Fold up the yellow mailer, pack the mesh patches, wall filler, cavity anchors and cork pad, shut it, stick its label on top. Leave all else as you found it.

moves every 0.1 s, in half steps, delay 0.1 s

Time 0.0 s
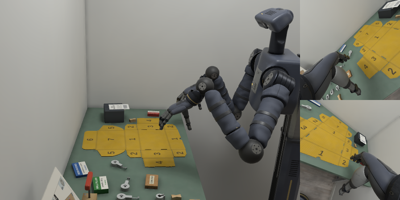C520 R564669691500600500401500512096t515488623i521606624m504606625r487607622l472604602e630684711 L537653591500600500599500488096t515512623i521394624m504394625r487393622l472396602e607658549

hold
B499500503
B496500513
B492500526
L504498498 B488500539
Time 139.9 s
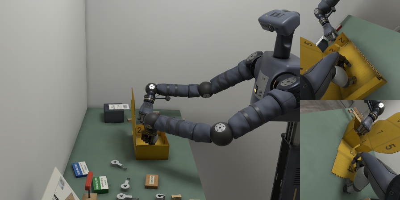C520 R506703694482598490494488401032t516514608i516579608m506543575r490540566l478540560e588655722 L513699623495600501500501400022t515479624i515428625m507456574r490460566l478461559e577645558

R493492489
R493484489
R492480486t501504498 Lt497495500
R493478484 Li499491501
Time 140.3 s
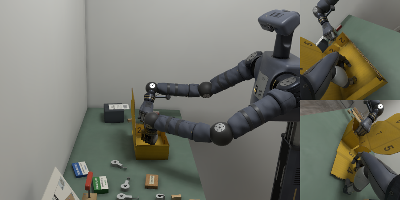C520 R506700693482598490494488401033t515512609i516579608m506543575r490540566l478540560e589655723 L513699623495600501500501400022t516479624i515429625m507456574r490460566l478461559e577645558

R493474477t502505497
R494472471
R496474465498498499500t502506497
R497480463t502506497 Li499490501
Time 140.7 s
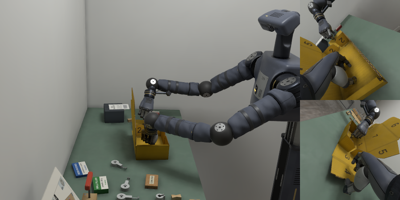C520 R506694691482598490494489401033t515513608i516579608m506543575r490540566l478540560e589654724 L513699623495600501500501400022t515480624i515429625m507456574r490460566l478461559e577645558

R494498480 Lt497494500
R490516508
R487534532 Li499490500
R485546544497500498500
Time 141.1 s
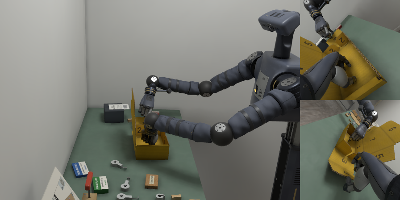C520 R506690689482598490495489401028t516518606i516579608m506543575r490540566l478540560e589654724 L513699623495600501500501400022t515478624i515428626m507456574r490460566l478461559e577645558

R485554533489500498500t501499500 L500550500502502497500t497496500
R487556513486502501500t500498501 Li500496500
R491538488488502500500t499497501 Li500498501
R495518474494500499500t499497501 Li500499501
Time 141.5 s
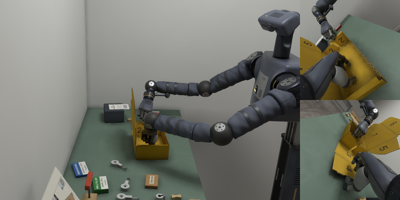C520 R505700695482597483495482402028t517518606i516579608m506543575r490540566l478540560e588654723 L513699623495600500499500400025t515479624i514422625m507456574r490460566l478461559e577645558

R495508474t499498501
R492508479 L500550496i501499500
hold
Rt501504499 Lt497492499i501498500
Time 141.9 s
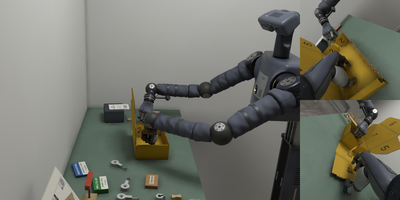C520 R506701693482596481494480402034t515512608i516579608m506543575r490540566l478540560e588655722 L513699624495600500499500400026t515481625i514425626m507456574r490460566l478461559e577645558

R493504484t500504500i500496500 Li500499500
R494494475t500503500i500495500 L500550493i500500501
R495482466 Lt498491499i501501501
R495484466501498498500i501494499 L500550493
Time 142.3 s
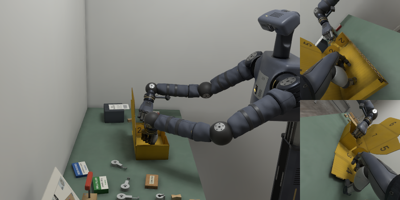C520 R506700692481596481494480402034t515510609i516576608m506543575r490540566l478540560e589655722 L513699624495600500499500400026t515482625i515425625m507456574r490460566l478461559e577645558

R494494471504498498500t501504500i501494500 Lt498490499i501501500
R494500475504500498500i501495500 Lt498489499i501502500
R494502475i501495500
R494504475502498497500i501495500 Lt498489499i501503500
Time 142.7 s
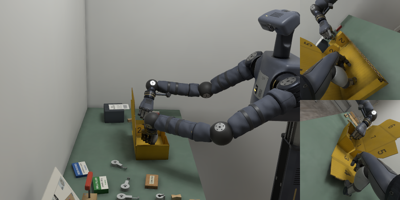C520 R506695691481597484494483402032t514509610i517569608m506543575r490540566l478540560e589655723 L513699624495600501499501400026t515481624i515425626m507456574r490460566l478461559e577645558

R494506475504498498500i500495500 Lt499488499i501504500
R494506475i500495500 L500550493
R495506478502500497500i500495500 Lt499487499i501505500
R494506475502498497500i501495500
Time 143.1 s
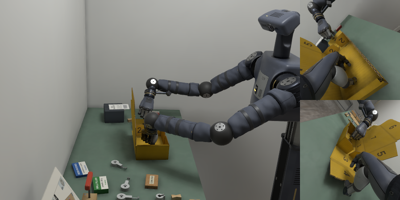C520 R506693689481597487494486401029t514509610i518563608m506543575r490540566l478540560e589655723 L513699624495600501499501400026t515481625i515425626m507456574r490460566l478461559e577645558

R494508475502498497500i501495500 Li501506500
R494510475502500497500i501495500 Lt499486498
R494510475504500498500i500495500 Li501507499
R495512474i500495500 Li501507499
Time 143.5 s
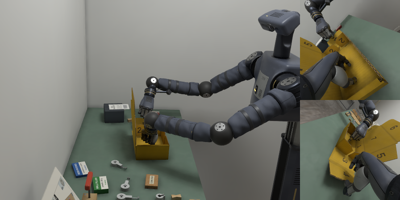C520 R506691688482598490494489401026t514509610i519557608m506543574r490540566l478540560e588655723 L513699624495600501499501400026t515481625i515425626m507456574r490460566l478461559e577645558

R495514474502498497500t501505499i500499499 Li501508499
R495516474502498497500t501508499i500498498m500500499r500500499l501500499 Lt500486498i501507499
R494516475502498497500t502509499i501498498m500500497r500500497l501500498
R494502475l500500497 Lt500485498
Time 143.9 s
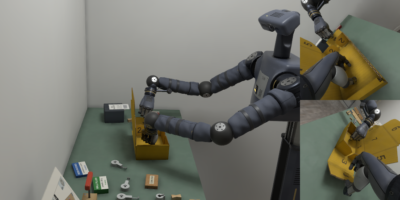C520 R506690686482598494494493400023t514511609i519554607m506543574r490540566l479540560e588655723 L513699624495600501499500400024t515480625i515426626m507456574r490460566l478461559e577645558

R492480479t501505499i500498499m500500497r500500497 Li501505499
R493454484t501506496i500495499m500500497r500500497l500500498 L499550497
R496454484500502500500t501507497i501494499m500500497l500500498 L502550501
R495458474503502499500t501506497i501494499m500500497r500501497l501501498 Li500502500
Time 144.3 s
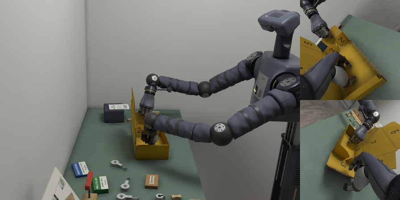C520 R507685681483598494495493400013t516519608i520551606m507543570r490540562l478540557e587654722 L512699623495600500500500400019t516477624i516431625m507456574r490460566l478461559e577645558

R496466465t501507498i501494497m500500497l501501498 Lt499489498
R497472456504500498500t501507498i501495497m500500497r500501498l500501498 Lt499489499i500500501
R497478451505500499500t501507498i501496497m500500497r500501498l500500498 Li499498501
R495484447505500499500i500498499r500501498l500500498
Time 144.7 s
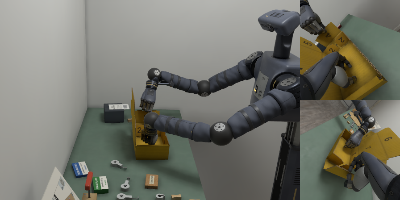C520 R508676674482598496494495400001t517527605i521543604m507543566r490541559l479541554e585652720 L512699623495600500499500400019t516478624i516432625m507456574r490460566l478461559e577645558

R496492446504500498500m500501498r499501498l500501498 Li499496501
R495498447504498498500i501495497 L501550498i499494501
R493502458t501503498i501494496r499501498l500501499 Lt499489499i499493501
R491508492m500501499 Li499493501
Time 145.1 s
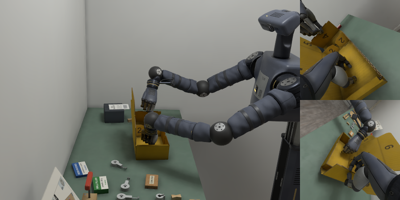C520 R509672663483599500494499400000t517529606i520546606m507544564r490542557l478542552e582651715 L513699623495600500499500400019t516478624i515433625m507456574r490460566l478461559e577645558

R486514527496502500500r500501499 Li500492501
R483518551493502500500 Lt500491499
R482522560491500499500 Lt500492499i500491501
R482528560491500499500 Li499491501
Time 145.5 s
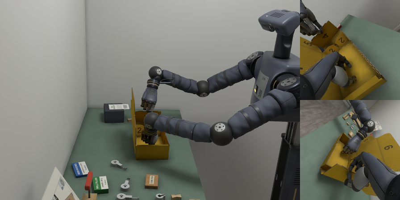C520 R509672666482598499494498400001t517529606i520546606m507545563r490543556l478542551e583652717 L513699623495600500499500400019t516477624i515431625m507456574r490460566l478461559e577645558

R484532556492500498500 Li499490501
R485530547494500499500 Lt499493499
R486526538494500499500 Li499489501
R486518522 Lt499494499
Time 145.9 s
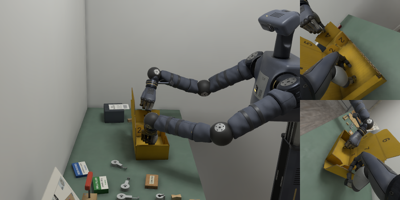C520 R508676676482598493495492400000t518530606i520545605m507545563r490543556l478542551e585652721 L513699623495600500499500400019t516477624i516430625m507456574r490460566l478461559e577645558

Li498489501
Lt499495500i498488501
hold
Rt499503498 Lt500496500i499487501
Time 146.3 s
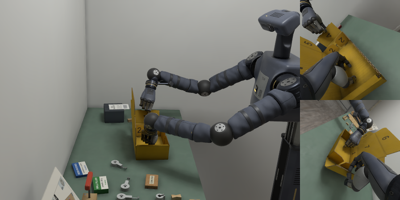C520 R507677679482598491495490401000t518530606i520545605m507545563r490543556l478542551e586653722 L513699623495600501499501400019t516477624i515430625m507456574r490460566l478461559e577645558

Rt500502501i500499503 Li499489501
Rt501493511i496517517m500500502r500500501
Rt500476518i495540522m500499506r500500503l501499502 Lt499496501
Rt497466515i495554513m500498510r500497505l501499503
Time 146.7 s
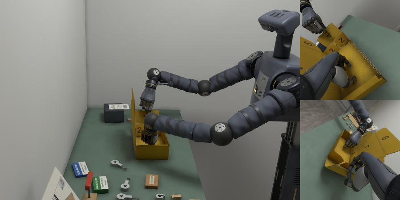C520 R507677679482598492494490401002t518529609i520547611m507545563r490543556l478542551e586652722 L513699623495600501499501400021t516478624i515427625m507456574r490460566l478461559e577645558

R492508502t498468506i498540502r500499505l500499504 Lt499496501i499490501
Rt499483500m500500506r500498507l501498506 Lt499496501i500494501
Rt499491499i500507499 Li500496501
Rt499495499i500504499r500499503l501499503 Lt499496500i500497500
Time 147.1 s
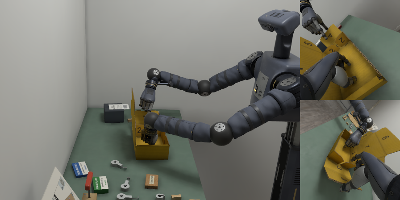C520 R507677679482598492494490401062t516494624i515599625m507543573r490541561l478541555e586653722 L513699623495600500499500400025t516479624i514422626m507456574r490460566l478461559e577645558

Ri500503499r500500501l500500502 Li500498500
R490504508499498497500t500509501i500490501l500500501 Li500499500
R492492528498494492500t500511501i500489500
R492478551498490487500t500512501i500491500 Li501500500
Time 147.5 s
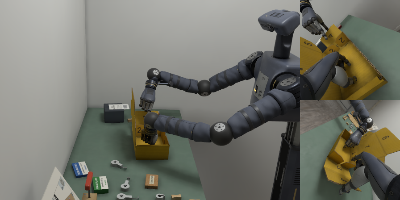C520 R507677680483598491495490401067t515490624i515601625m507544575r490540566l479539560e586652722 L512699623495600500499500400025t516479625i514423626m507456574r490460566l478461559e577645558

R490470574496488484500t500513501i500492501m500500498r500500499l500500499 Li501501500
R488470584493488484500t500504500i500499500m499500500r500500501l501500500 Li501502500
R486486580493492489500t500508500i500490500m500500499r500500499l500500499 Li501503500
R487504572494496494500t500498499i500503499r500501500l501500500
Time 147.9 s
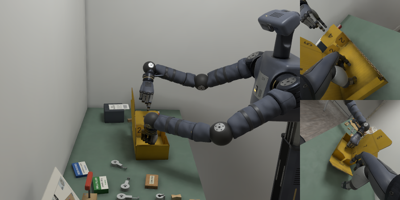C520 R508670693493599487502487401046t515505625i515589626m506544574r490540565l479539559e581643725 L512699624495600500499500400025t516480625i515424626m507456574r490460566l478461559e577645558

R485512559495500497500i500503500m500500501l500500501 Li501504500
R486512546497500498500m500500501r500500501l500500501
R487510525498500499500 Li501505500
Lt498493500
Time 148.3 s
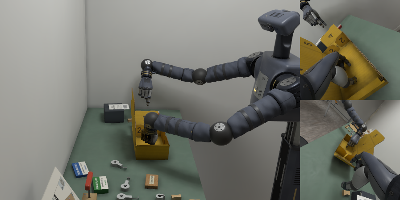C520 R507670706496598483503483402048t515504624i515590626m506544574r490541566l479539560e579637727 L512699624495600500499500400026t516481625i515425626m507456574r490460566l478461559e577645558

R491506499 Li501505500
Lt498492499i501506499
R493514500498500499500
R492536502494500499500 Lt498491499i501507499
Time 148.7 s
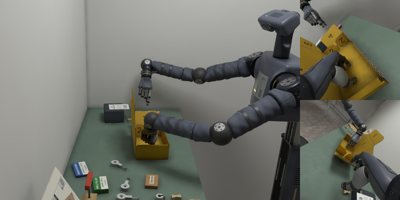C520 R507670707495598482503483402049t515503624i515591626m506544574r490540566l479539560e579636727 L512699624495600501499500400026t516481625i515425626m507456574r490460566l478461559e577645558

R491558504489500498500 L501550494
R490572501487500499500
R491570492485500498500 Lt498490500
R494546471485500498500 Li501506500
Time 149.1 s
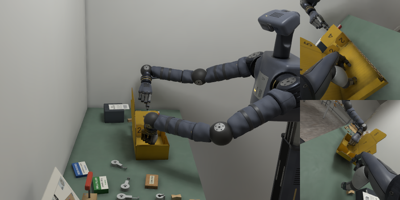C520 R507680708496597476503476403049t515503624i515591626m506544574r490540566l479539560e578637725 L513699624495600500499500400025t516481624i515427625m507456574r490460566l478461559e577645558

R495516450487500499500
R498496445489500498500 Lt498490499
R498482445488500500500
R497478444482500498500
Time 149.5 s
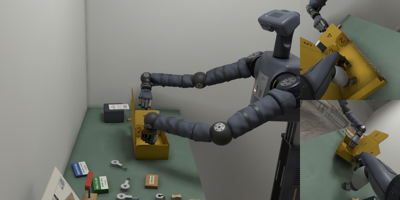C520 R508683699496594466503466406048t515503624i515590626m506544574r490540566l479539560e579642722 L513699624495600500499500400022t516480625i515429626m507456574r490460566l478461559e577645558

R497482440478500498500 Li500503499
R497492435473500498500i500501499 Lt499489498i501502499
R500502432469500497500
R498514431469500497500
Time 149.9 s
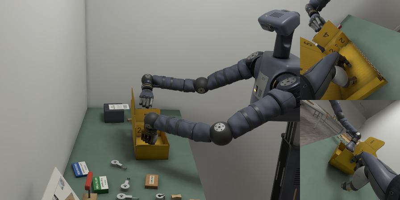C520 R509678685496588452503452412048t515503624i515590626m506544574r490540566l479539560e582649719 L513699623495600500499500400021t516479624i515430625m507456574r490460566l478461559e577645558

R499520433472500497500 Li500501500
R498522442478500498500 Li500500501
R497518456487500499500
R493512477494500499500 Lt499490500i500499501
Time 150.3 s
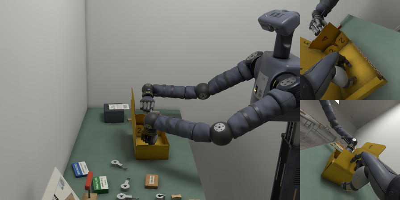C520 R510680671497576435502435424048t515503624i515590625m506544574r490540566l479539560e583655712 L512699623495600500499500400021t516479624i516430625m507456574r490460566l478461559e577645558

R493508493
Lt498490500i499498501
Ri500501501
Ri500501501 Li499497500
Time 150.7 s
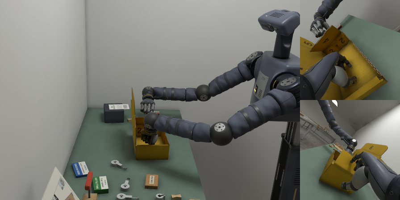C520 R511680667497574433502433426049t515503624i515591625m506544574r490540566l479539560e583656710 L513699623495600500499500400021t516478625i515430625m507456574r490460566l478461559e577645558

Rt500503501i500497501 Lt499491499
R490510494t500512500i500490500
R489512484504498498500t500513500 Li500497501
R490514475504496498500i500490500 Lt499492499i500496501
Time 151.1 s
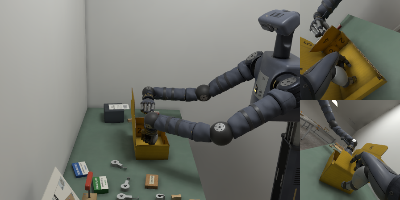C520 R511680667497574433502433426044t515507625i515588626m506544574r490540566l479539560e583656710 L513699623495600500499500400021t515478625i515429625m507456574r490460566l478461559e577645558

R490514475504494498500t500510500i501489500
R490516475507496497500t500508500i500488500 Lt499492499
R490518478513496498500t500505499i501493499m500500499r500500499l500500499 Lt499493499
R492520483521498501500t501517496i502482496m500500497r500500497l500500497e498500503 Li499495500
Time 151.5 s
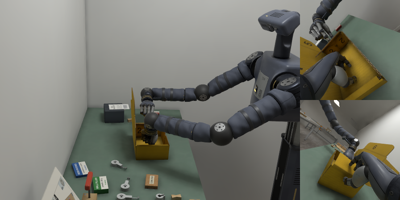C520 R511681662500576435504435424023t515521624i515575626m506544574r490540566l479539560e581655707 L513699623495600500499500400021t516478624i515429625m507456574r490460566l478461559e577645558

R490522489528498501500t501513497i501487497l501500497
R492524490535500500500t500506499i500495499m500500497r500500497 Li499494500
R492524490537500501500t500502500i499501500m500500498r500501498
R492524490535500500500r500501499 Li500493501
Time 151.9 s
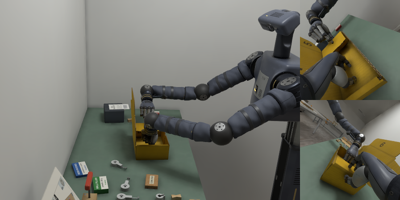C520 R510684661500587451506451413014t515526623i516566624m506544571r490540563l479539557e582654708 L513699623495600500499500400021t515479624i515429625m507456574r490460566l478461559e577645558

R491526492535500500500 Lt500493500
R491522492535500500500t501505500i501498500
R491522495537500501500
R491520495536500503500l500501499
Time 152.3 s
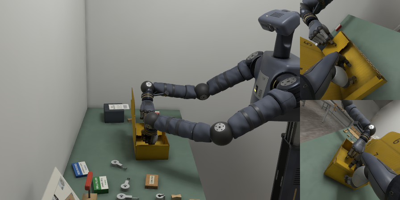C520 R510687660499597475507476403016t515525623i515567624m507544570r490541562l479539557e581653708 L513699623495600500499500400021t516478624i515428625m507456574r490460566l478461559e577645558

R491522495534500502500i500498500 Lt499494500i499494502
R491518495525502501500t500506499i500497500m500500499r500500499
Rt500507499i500496500m500500498r500500498l500500499 Lt499495500
Rt500509498i500495499m500500497r500501497l500500498 Li499492501
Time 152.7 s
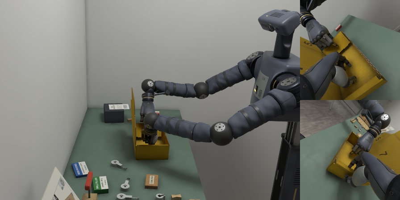C520 R510689660496600499506499400013t515526624i516565624m507544570r490541562l479540556e579651708 L513699623495600501499501400021t516478624i515429626m507456574r490460566l478461559e577645558

R492512502t501508499i500497500m500500497 Lt500495500
Rt501505499i499500500m500500497r500501497l500501498
R492510502t502512497i501494498m500501499r499500499
R491508506t501514497i501492498 Li499491500
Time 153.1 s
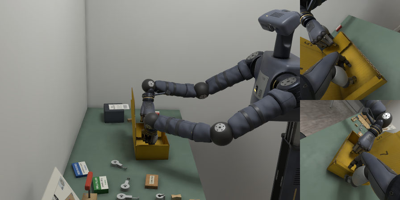C520 R510689660496600500506500400012t515527624i516564624m507544566r490542559l479540554e580652708 L513699623495600501499501400021t516478624i515429626m507456574r490460566l478461559e577645558

R491508511499500497500t502515496i502489497m500500501r500500501l500500501
R491506511t502514496i502489497 Lt500496500
R492504509t502514496i501488496m500500501
Ri502486495
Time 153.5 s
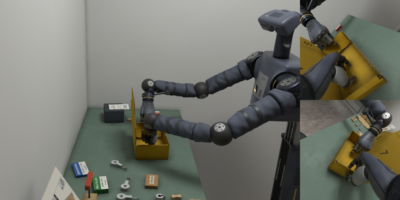C520 R510689662497600500506500400005t515533622i516562624m507544566r490542559l478541554e580651708 L512699623495600500499500400022t516478624i515426625m507456574r490460566l478461559e577645558

Rt502514496i502484495
Rt503515495i503482494 Li500495501
Rt503516495i503480493l501500499 Lt499497501i500496501
R491506504t503517494i503479492m500500499
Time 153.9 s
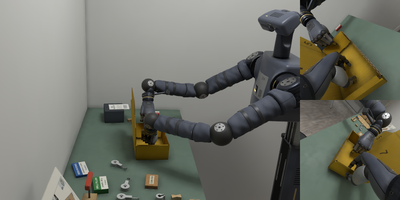C520 R510689662497600499506500400003t515535623i516562624m507544567r490542559l478541554e580651709 L512699623495600501499501400022t516478624i515426625m507456574r490460566l478461559e577645558

Rt503519493i504478491r500500499
Rt503520493i504476491 Li500496501
Rt503521492i504475490 Lt499498500
Rt504522492i504474489m500500499l500500499 Li500497500
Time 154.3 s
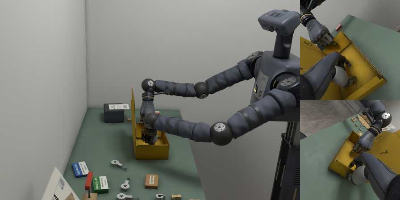C520 R510689662497600499506500400002t515535623i517562625m507544566r490542559l479541553e580651709 L512699623495600500499500400022t516478625i515426626m507456574r490460566l478461559e577645558

Rt504523491i504473488r499501499
Rt502523490i502472487 Lt498497500
Rt504525489i506472487
Ri506471486m500501499r500500499
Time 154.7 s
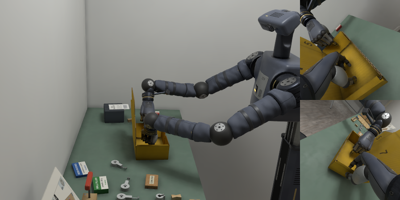C520 R510689662497600499506500400002t515536623i515561625m507544565r490542558l479541552e580651709 L512699623495600501499501400023t516479624i515427625m507456574r490460566l478461559e577645558

Rt505526488i506470485l500501499
Rt505527487i506469484 Li499497501
hold
Rt505528486i506467483m500500499r500501499
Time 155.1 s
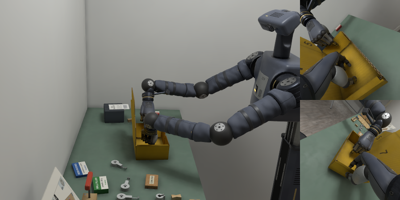C520 R510689662497600499506500400002t515536623i516561625m507545564r490542557l478542552e580651709 L512699623495600500499500400023t516479624i515427625m507456574r490460566l478461559e577645558

Li500497501
hold
Lt498496501
Li500497500
R492506505494500499500
